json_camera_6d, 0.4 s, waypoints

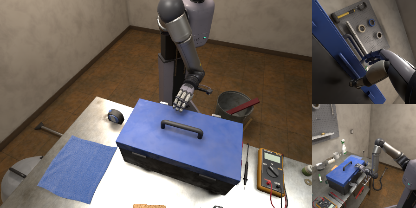R 96 22 688, -41 91 -1, -22 -10 -97, 68, tips 12 -1 104, 18 80 106, 3 79 105, -10 80 102. Camera 693, -3 -66 -75
{"arm": {"position": [0.096, 0.022, 0.688], "rotation": [0.886, 0.397, -0.241, -0.217, -0.105, -0.971], "gripper": 0.068, "thumb": [0.012, -0.001, 0.104], "index": [0.018, 0.080, 0.106], "middle": [0.003, 0.079, 0.105], "ring": [-0.010, 0.080, 0.102]}}

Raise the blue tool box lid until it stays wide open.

{"arm": {"position": [0.089, 0.006, 0.644], "rotation": [0.889, 0.397, -0.227, -0.252, 0.011, -0.968], "gripper": 0.068, "thumb": [0.013, -0.001, 0.105], "index": [0.018, 0.080, 0.106], "middle": [0.003, 0.080, 0.105], "ring": [-0.010, 0.080, 0.102]}}
